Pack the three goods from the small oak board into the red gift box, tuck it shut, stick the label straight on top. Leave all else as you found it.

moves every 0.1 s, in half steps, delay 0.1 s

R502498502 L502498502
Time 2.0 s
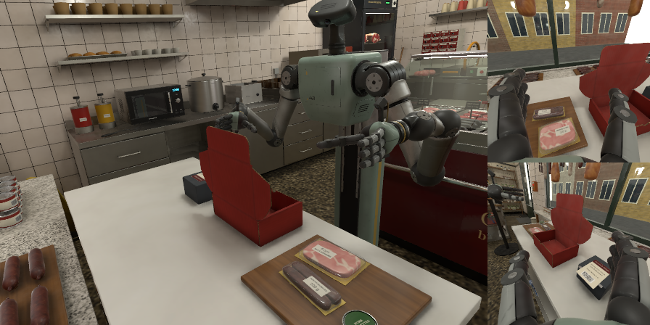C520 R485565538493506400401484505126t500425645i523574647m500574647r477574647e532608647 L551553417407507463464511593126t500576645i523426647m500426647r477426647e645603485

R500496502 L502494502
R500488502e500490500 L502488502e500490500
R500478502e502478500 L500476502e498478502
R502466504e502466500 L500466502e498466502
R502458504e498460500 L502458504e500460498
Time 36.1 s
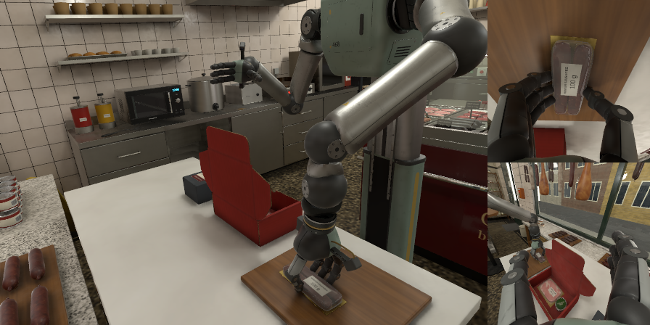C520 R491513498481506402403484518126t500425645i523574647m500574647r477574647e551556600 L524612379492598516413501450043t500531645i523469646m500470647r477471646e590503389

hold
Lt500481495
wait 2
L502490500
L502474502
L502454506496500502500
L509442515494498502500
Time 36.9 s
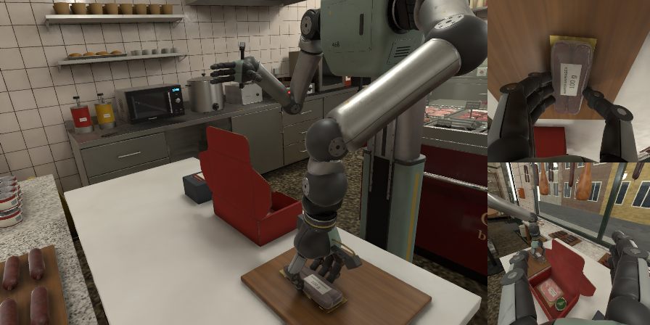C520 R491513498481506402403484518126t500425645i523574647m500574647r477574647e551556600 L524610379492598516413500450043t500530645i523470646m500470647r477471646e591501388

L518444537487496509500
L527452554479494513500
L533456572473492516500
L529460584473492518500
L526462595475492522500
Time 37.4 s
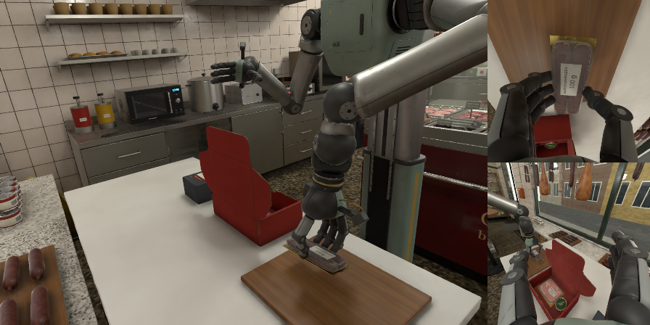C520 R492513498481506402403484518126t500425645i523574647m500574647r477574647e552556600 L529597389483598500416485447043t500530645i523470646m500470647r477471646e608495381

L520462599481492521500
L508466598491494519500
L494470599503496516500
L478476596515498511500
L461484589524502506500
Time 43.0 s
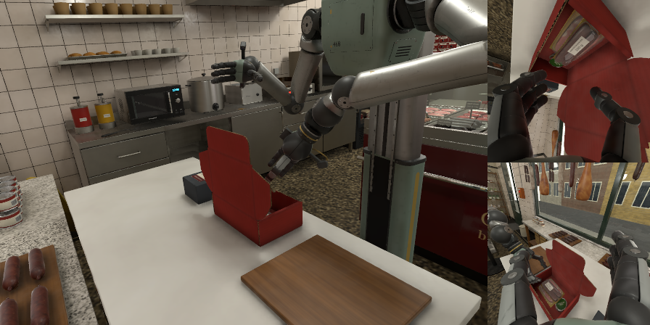C520 R492513498481506402403484518126t500425645i523574647m500574647r477574647e551556600 L513577450434570529469511405069t500544645i523458647m500458647r477457646e621507384

L511470491561448520500
L512472493561450520500
L510472493561450518500
L508470494561448516500
L504468494561448514500
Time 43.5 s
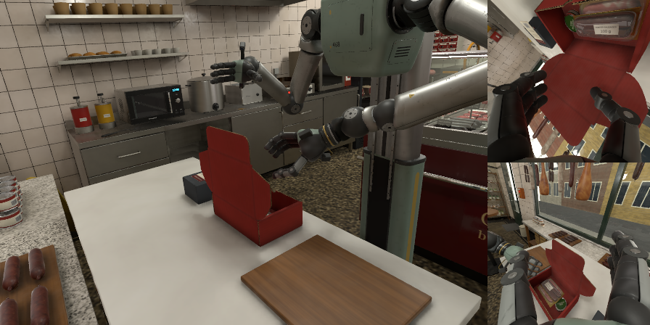C520 R492513498481506402403484518126t500425645i523574647m500574647r477574647e551556600 L515568447412541524507561421069t500544645i523458647m500458647r477457646e635511386

L500464494561444512500
L494458494561444508500
L488454495558444502500e476556530
L482452495558444498500
L478450495556446494500
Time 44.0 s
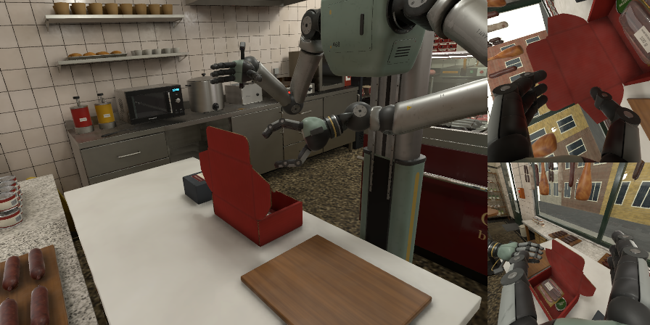C520 R492513498481506402403484518126t500425645i523574647m500574647r477574647e552556600 L513556444405530495530592476069t500544645i523458647m500457647r477457646e632524393

L480454495552452493500
L484462497542462493500
L490474499528472496500
L496486500514486497500
hold
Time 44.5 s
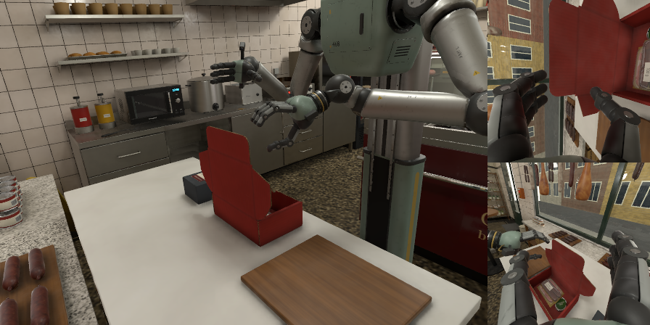C520 R491513499481506402403484518126t500425645i523574647m500574647r477574647e552556600 L508547443412540476535591524069t500544645i523458647m500457647r477457646e621538404

hold
hold
Rt500503500i500497500m500497500r500497500 L476498496498498502500
Rt500506500i500494500m500494500r500494500 L449496491
Rt500509500i500491500m500491500r500491500 L435498484498498502500
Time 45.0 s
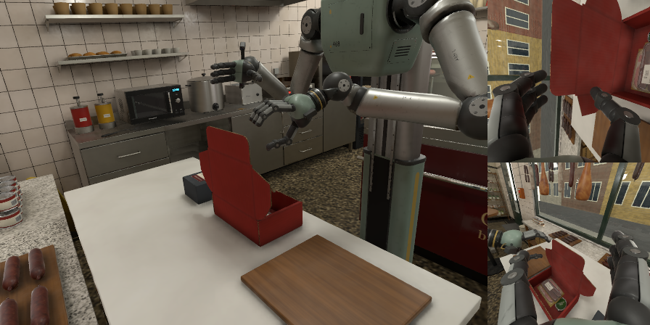C520 R492513498481506402403484518126t500425645i523573647m500573647r477573647e552556600 L507547442412540475534591525069t500544645i523458647m500457647r477457646e620538404

Rt500510500i500490500m500490500r500490500 L438506476e475484486
Rt500509500i500490500m500490500r500490500 L454516475498500502500e487488487
Rt500508499i500490499m500490499r500490499 L475524482498500504500e498496496
Rt500506499i500489499m500489499r500489499 L491530491498500504500
Rt500506500i500489500m500489500r500489500 L500536498496502504500
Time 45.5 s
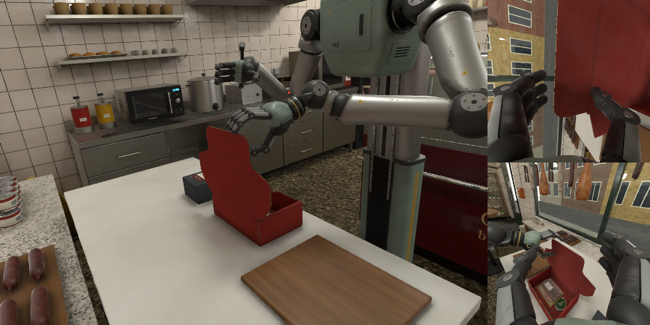C520 R491513498481506402403484518101t500439646i523557647m500557647r477557647e551556600 L492550436411538473532592524069t500544645i523458647m500457647r477457646e614536402

Rt500507500i500489500m500489500r500489500 L502534504491502513500
Rt500508499i500494500m500494500r500494500 L506530508485500521500
Rt500509500i500496500m500496500r500496500 L515526511476500532500
Rt500509500 L521526515469500542500
Rt500503500i500495500m500495500r500495500 L525536516465500546500
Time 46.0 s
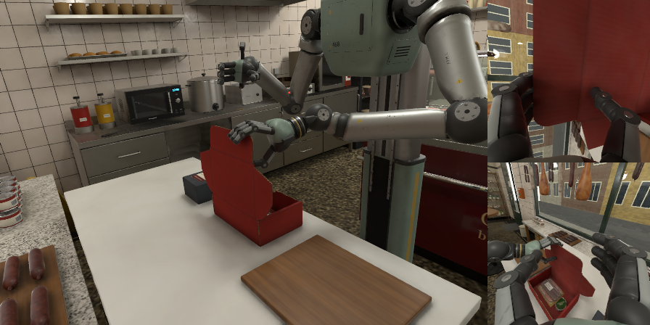C520 R491513499481506402403484518077t500450645i523544646m500544646r477544646e551556600 L493557437406516470513599510072t500545645i523454647m500455647r477456646e617544410

Rt500499500i500499500m500499500r500499500 L523542515467500542500t500499501i500501500m500501500e497538550
Rt500501500 L519550513470500538500t500495500i500503500m500504500r500504500e489536551
R496502498t500503500i500499500m500499500r500499500 L513548509476500532500t500491499i500506500m500507500r500507500e494538559
R496512504502500500500t500512499i500495500m500495500r500495500 L510544507485500521500t500487498i500509500m500509500r500509500e504534558
R497524512504500498500t500501500i500501500m500501500r500501500 L508542507493500508500t500504500i500505500m500504500r500502500e511526549
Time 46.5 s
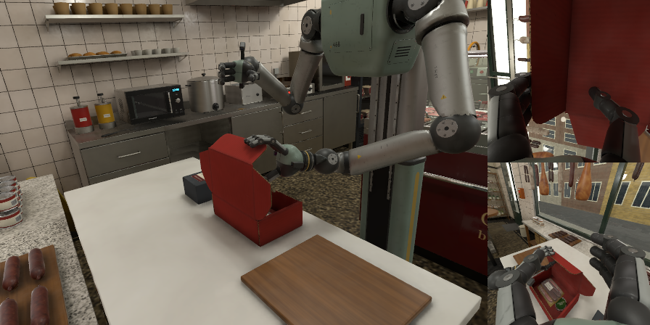C520 R491514499481506402403484518071t500453645i523542646m500542646r477542646e551556600 L498567440407475471479597485066t500539644i523453646m500455646r477456646e617553424

R495532518506498496500t500501500i500501500m500501500r500501500 L506542504500500498500i500504500r500500501e514520539
R493534518506498496500t500498500i500503500m500503500r500503500 L502540502506500494500r500498501
R489540517506500496500 L502536500507500492500i500505500
R487544517508500496500 L506528504505500490500i500506500m500504500
R485546519510498495500 L523502515r500504500
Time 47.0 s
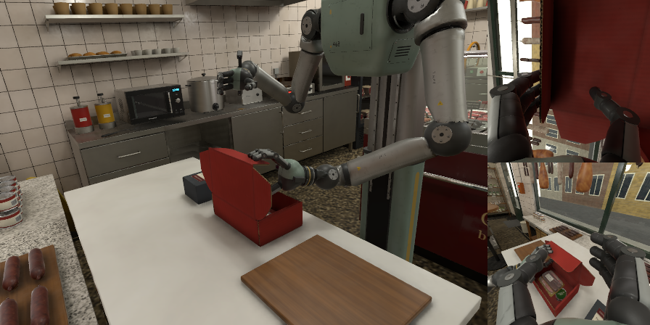C520 R488524503482512402402487516069t500456645i523542646m500542646r477542646e554555605 L499576441407477471480597487071t500544645i523455646m500455646r477453647e620556429

R487548521508498496500 L542478525502500496500i500505500
R489548523508498496500 L568476534m500504500r500505500
R489546523508500496500 L588486535506500498500m500504500e570498504
R489546521510500495500 L594492522524500495500m500502501r500501500e584490499
R489548519510498495500 L586492503541502489500i500501500m500500501r500499500
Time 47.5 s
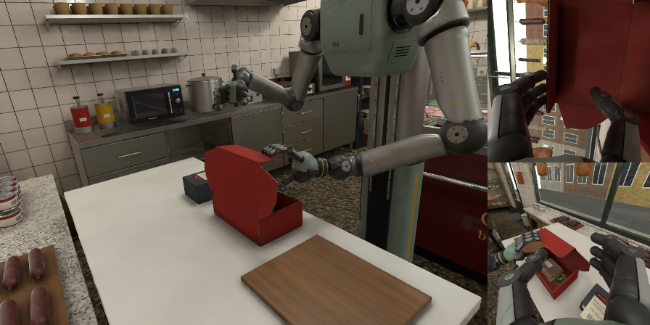C520 R484537509484520403402490514069t500456645i523542646m500542646r477542646e554553609 L514573449406483470485598491068t500544645i523460647m500459646r477458647e636554428

R485548517510498495500 L565490486553504487500i500498500m500498500
R485548517510500495500 L545492475557504486500i500497500
R485548515510500495500e491488519 L532492472559504486500
R483550513510500495500e484480527 L530490470561504484500
R483548511510500495500e479482519 L528490466559506484500
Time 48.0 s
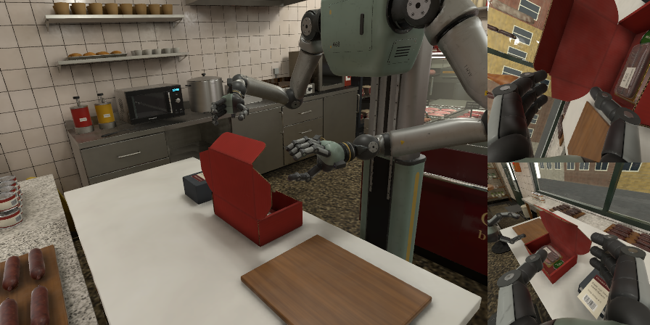C520 R480551513486529405401493512069t500456645i523542646m500542646r477542646e552550614 L528572444405511472498591542069t500544645i523458647m500457647r477457647e650542414

R483548509510498495500 L526492462559506484500
R480546499510498495500 L521494457559504484500
R477544491512500495500 L517496453561504484500
R477544487512500495500 L511496447561504486500
R477540485512500495500 L506498441561504486500
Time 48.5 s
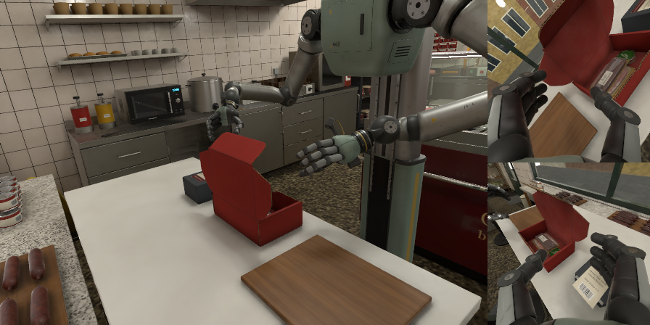C520 R475563514489537408401497511069t500456645i523542646m500542646r477542646e546548614 L533571435407534488511559580069t500544645i523458647m500457647r477457647e653520396

R479530481510500497500 L500500436561506484500
R483522479508500498500 L496502432559506484500
R485516477508500498500 L494502444547504487500
R487512479506500498500 L493500456535502490500
R493506488504500498500 L497500476520502495500
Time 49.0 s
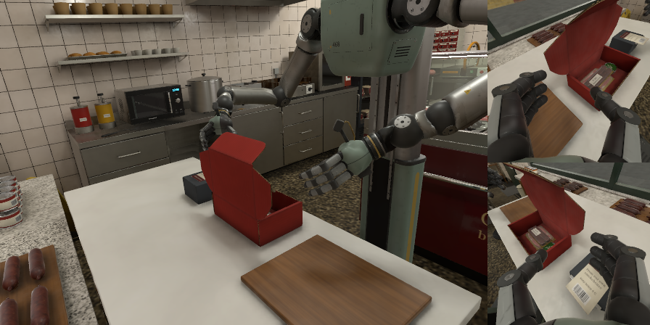C520 R468572507491546412400499510069t500456645i523542646m500542646r477542646e537548607 L533572418413546515520506598069t500544645i523457647m500457647r477457647e652492385

hold
R502498502 L502498504500500500500
hold
hold
hold
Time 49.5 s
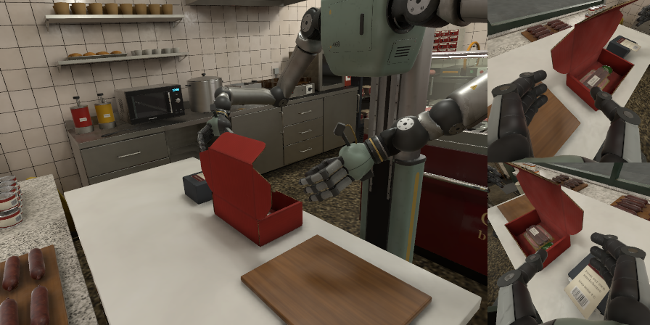C520 R468572506491547412400500510069t500456645i523542646m500542646r477542646e536547607 L532572416414547518521500598069t500544645i523457647m500457647r477457647e652491385

hold
R502498502
hold
L502498502
hold
R502498502
R496498494498500502500t500504500i500496500m500496500r500496500 L494500496t500496500i500504500m500503500r500503500
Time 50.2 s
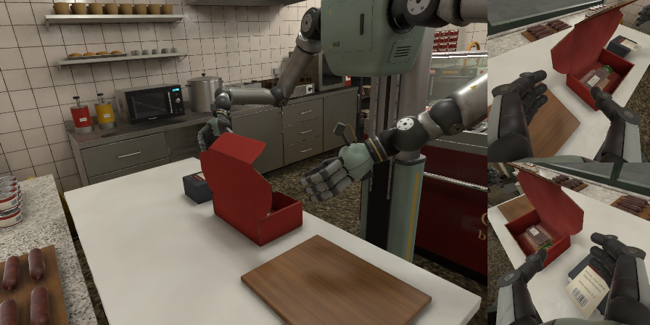C520 R468572506491547412400500510069t500456645i523542646m500542646r477542646e536548607 L532572416414547518521500598069t500544645i523457647m500457647r477457647e652492385

R487498481496500506500t500505500i500495500m500495500r500495500 L477500489496502502500t500495500i500505500m500505500r500505500
R478498469497500508500t500505500i500495500m500495500r500495500 L465498484492502504500t500495500i500505500m500505500
R474498466497500508500t500505500i500495500m500495500r500495500 L461498482492502506500t500495500i500505500m500505500r500505500
R474498468497500510500t500505500i500495500m500495500r500495500 L461498482492502506500t500495500i500505500m500505500r500505500
R478500467497500510500t500505500i500495500m500495500r500495500 L463500484492502506500t500495500i500505500m500505500r500505500
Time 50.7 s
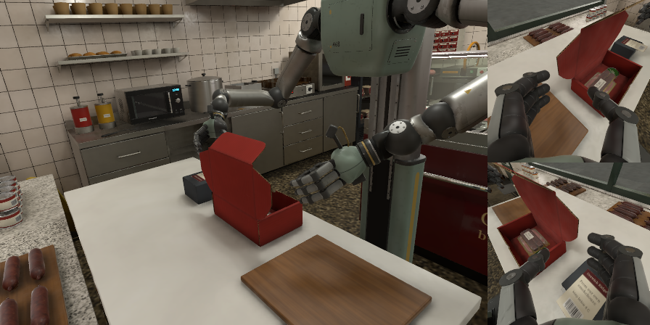C520 R463572500489544411401495510059t500460645i523537647m500537647r477537647e534548602 L525572413412545517522505597060t500539645i523463647m500462647r477462647e650497385

R478498467497500510500t500505500i500495500m500495500r500495500 L463498484492502506500t500495500i500505500m500505500r500505500
R480498467497498510500t500505500i500495500m500495500r500495500 L461498484492504504500t500495500i500505500m500505500r500505500
R484498465497498510500t500505500i500495500m500495500r500495500 L461500490492504506500t500495500i500505500m500505500r500506500
R494500466495498512500t500505500i500495500m500495500r500495500 L464500502490502507500t500495500i500505500m500505500r500506500e474530504
R504498468495498512500t500505500i500495500m500495500r500495500 L467500512489502509500t500495500i500505500m500505500r500506500
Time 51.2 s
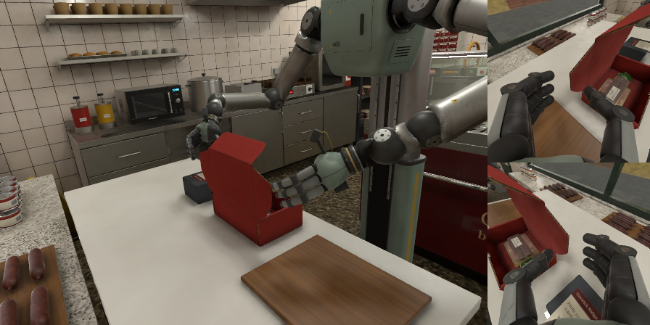C520 R457572489486540409401485508044t500468645i523529647m500529647r477529647e530549594 L513573408410541517525514596044t500532645i523471647m500470647r477470647e644507386

R512498471495498512500t500505500i500495500m500495500r500495500 L473496520489502509500t500495500i500505500m500505500r500506500
R516498473495498512500t500505500i500495500m500495500r500495500 L480498525490502507500t500495500i500505500m500505500r500506500
R518500475497498512500t500505500i500495500m500495500r500495500 L482498525490502507500t500495500i500505500m500505500r500506500
R519498477497498512500t500505500i500495500m500495500r500495500 L482500525490502507500t500495500i500505500m500505500r500506500
R519498479495498510500t500505500i500495500m500495500r500495500 L482500527492502506500t500495500i500505500m500505500r500506500
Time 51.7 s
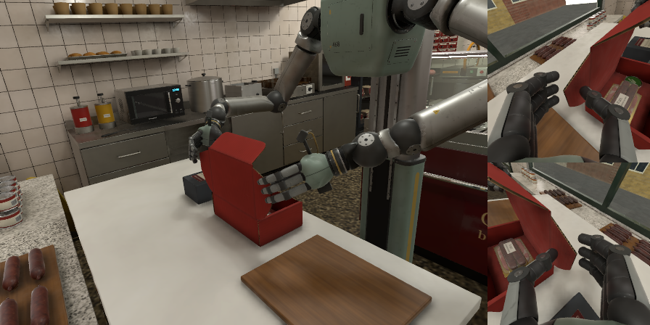C520 R460572481484535408404474507030t500475645i523522647m500522647r477522647e533551590 L506572413408536515525525594030t500525645i523478647m500478647r477479647e640514389

R515500485497498508500t500505500i500495500m500495500r500495500 L487498521494502506500t500495500i500505500m500505500r500506500
R510500493t500505500i500495500m500495500r500495500 Lt500495500i500505500m500505500r500506500
Rt500505500i500495500m500495500r500495500 L500498506t500495500i500505500m500505500r500506500
Rt500505500i500495500m500495500r500495500 Lt500495500i500505500m500505500r500506500
Rt500505500i500495500m500495500r500495500 Lt500495500i500505500m500506500r500506499
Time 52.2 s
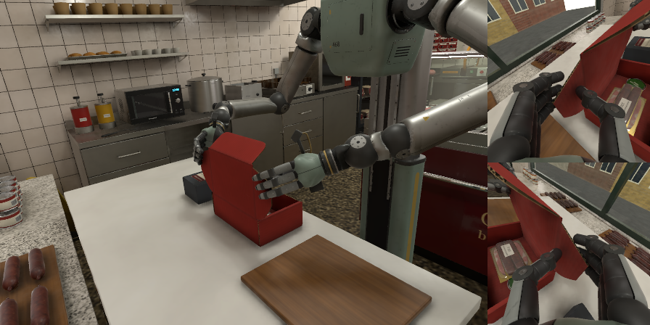C520 R462572478483532407405470506015t500482645i523515647m500515647r477515647e535553590 L504572417407533515525529592016t500518645i523485647m500485647r477488647e639516390

Rt500505500i500495500m500495500r500495500 Lt500501500i500505500m500506500r500506499
Rt500505500i500495500m500495500r500495500 Lt500501500i500505500m500506500r500505500
Rt500505500i500494500m500494500r500495500 Li500505500m500506500r500501500
Rt500503500i500494500m500499500r500494500 Li500505500m500505500r500499500
R502498504t500503499i500498499m500498499r500498499 Lt500496499i500501499m500501499r500502499
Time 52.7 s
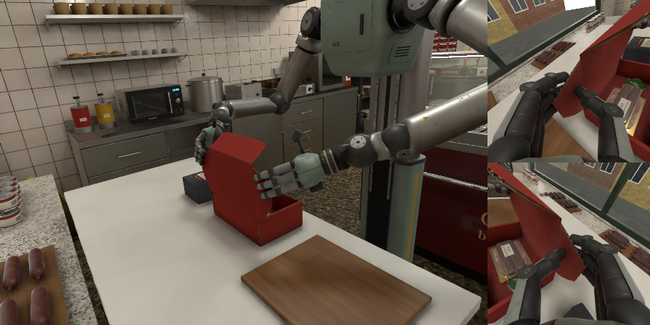C520 R462572478483532407405470507004t500487645i523509648m500509647r477509647e534552590 L504572417407533515525529592008t500518645i523492647m500493647r477493647e639516389

Rt500506497i500497498m500497498r500498498 Lt500492497i500501498m500502498r500504498
Rt500510495i500496497m500495497r500497497 Lt500492497
Ri500495497r500496498 Lm500501499
Rt500509496i500494497m500495498r500495498 L502496502i500502500r500504499
Lm500501500
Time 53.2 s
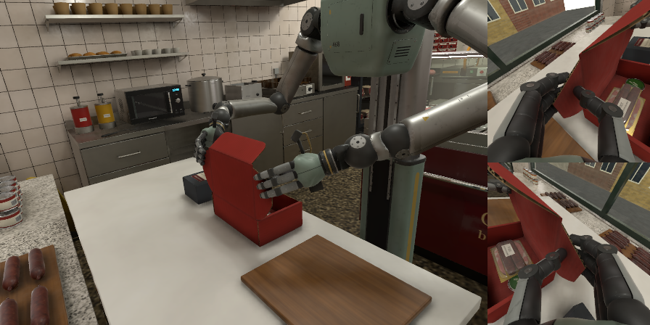C520 R462572478484532407405470506002t500489644i523508647m500508646r477508646e535552590 L504572417407533515525529592005t500516644i523494645m500494646r477494646e639516390

Lt500494498m500502499
Lt500494498i500502499r500504498
R502498504500502498500 L502498502500500498500i500503498
R504498504502502498500 L504496504502498498500t500494498r500505498
R506496506504504496500 L506496506504496496500
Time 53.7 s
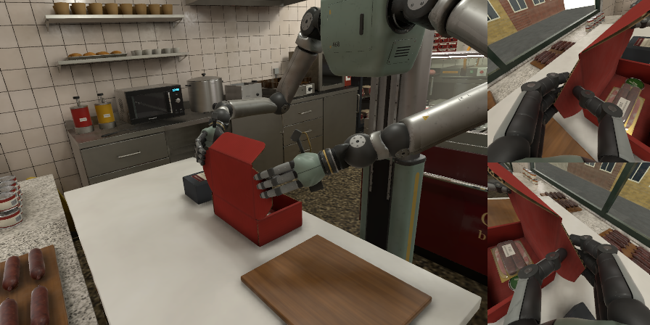C520 R462572478483533407405471507002t500489644i523508646m500508646r477508646e535553590 L504572417407534515525528593003t500515644i523495645m500494646r477495646e639516389

R510496507505506492500 L508496507506496494500t500493498
R512496507505506488500 L511496509509494491500
R514498507505506486500 L511496511511492489500m500502499r500506497
R518498507505508482500i500497499r500494498 L511498517513490489500r500507497
R524498504503512482500 L509496523515486491500
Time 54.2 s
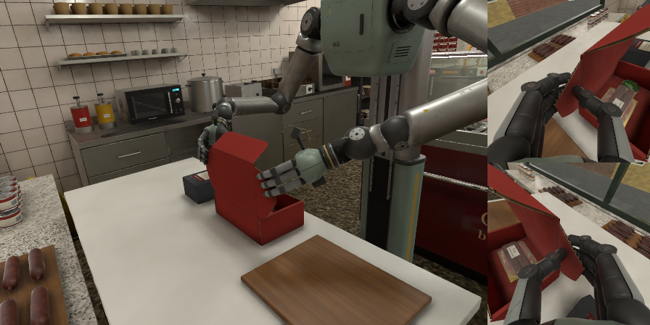C520 R465572480482539410403480511001t500489644i523506646m500508646r477509647e536553590 L506572419409540513522519596002t500514644i523495645m500494646r477493647e639515389

R528498500501522484500 L508496528516478495500i500502500m500503500r500509497
R532498494499532486500r500492496 L506496532514470497500
R535498490497536488500 L502496538512464499500m500504499r500511495e488550525
R535498486495538488500t500505499m500493498r500489496 L499498540512462501500e482564535
R535498482493538488500 L495498540514462503500t500499500m500505498r500513494
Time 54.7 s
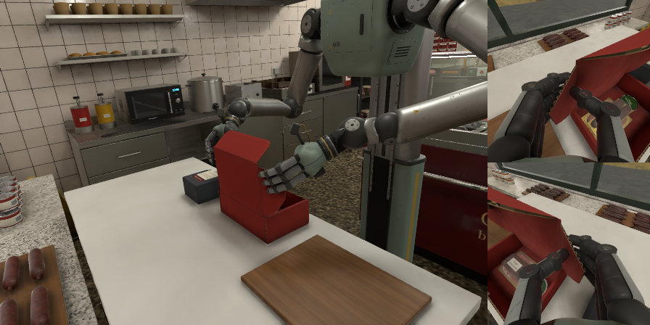C520 R471572480465543416407494535000t500492643i523507646m500509646r477510647e549558590 L508572424410543495497507600000t500510642i523495646m500493647r477492648e639520392

R535500478491538489500 L491500541514462503500
R532502474491536491500i500493497r500493497 L489500543512464505500i500505498r500511495
R530502472491536491500i500490496r500497498 L487500541512464507500
R528502472489534491500t500506497i500491498r500498499 L482500539510466507500i500508497r500508497
R530504474490530495500 L482502539508472507500i500507497r500506497
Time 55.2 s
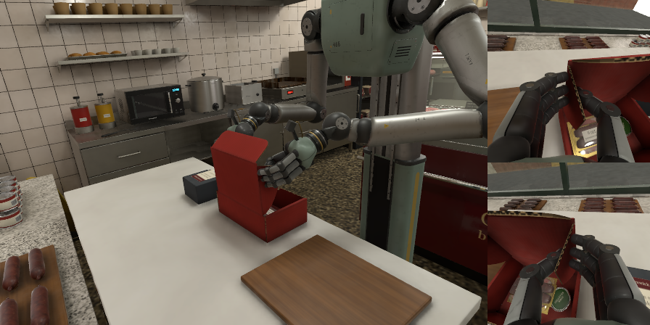C520 R477572475440541431427508568002t500490645i523513648m500510648r477507646e576564577 L506572431415541466460493591003t500512644i523490647m500492647r477495646e631546413

R531508484492516501500t500508496i500490497m500493497r500496499 L492506539502484508500t500494497i500507497r500505498e468546562
R534514492492502506500 L506512538497496508500i500509497
R538522502491496511500 L514520537493502512500
R542528505489494515500 L520526539491504517500
R543536507487492515500 L522534539487506517500
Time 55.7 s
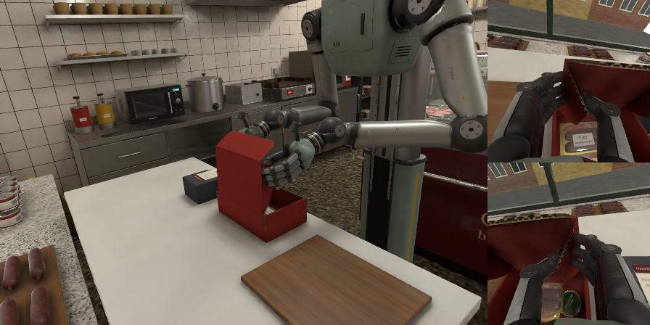C520 R482574477430528434434510574004t500491644i523517649m500513648r477510648e588562578 L509574436414529457453490588005t500511643i523486648m500489648r477492648e631552424

R541540507487492517500 L520540537487506517500
R536544506487492517500 L518542533487506519500
R532546504487492517500 L518544527487506519500
R528548504489492515500 L515546523489506517500
R524546504491494513500 L515544519491506513500e501508516
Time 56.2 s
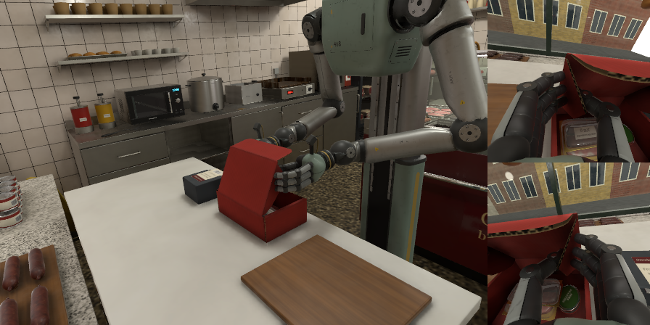C520 R489581482428508431432508572003t500491644i523517649m500512648r477508647e593561585 L516581441411509456455492589004t500511643i523486648m500490648r477494647e635555429

R518542505493494508500 L513540515493506510500
R516536505494494504500 L511534513494506506500
R514528503496494504500 L511528511498504504500
R512522501 L507522512498504502500i500507498m500506497r500504498e507504516
R508514498 L503516510
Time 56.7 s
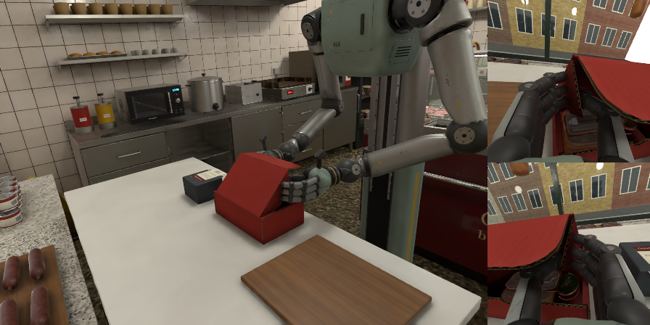C520 R492589485429499429430507571002t500491644i523515648m500511647r477506646e593561587 L520589442410499457458493590002t500511643i523489647m500492647r477495647e636557433

R506506494500496500500
R505502492
hold
Rt500506497i500492498m500495498r500498499 Lt500492497i500507498r500506498
R506500494t500502499i500497499m500498499r500499499 L498504506t500487493i500510496m500508496r500509496
R504500496t500499500i500501500m500501500r500501500 L500504504t500486493i500511496m500509496
